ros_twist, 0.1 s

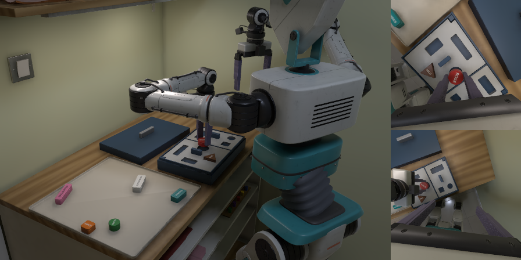R 367 -61 1094, 0 0 -100, 0 -100 0, 128. L 392 137 889, 0 0 -100, 100 2 0, 45. Base. Camera -666 833 1523, 77 -48 -42, -52 -85 2

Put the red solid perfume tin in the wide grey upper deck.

right_twist: {linear: {x: 0.000, y: 0.000, z: 0.000}, angular: {x: 0.00, y: 0.00, z: 0.00}}
right_gripper: {position: 0.128}
left_twist: {linear: {x: 0.000, y: 0.003, z: -0.022}, angular: {x: 0.00, y: 0.00, z: 0.00}}
left_gripper: {position: 0.039}
cmd_vel: {linear: {x: 0.000, y: 0.000}, angular: {z: 0.00}}
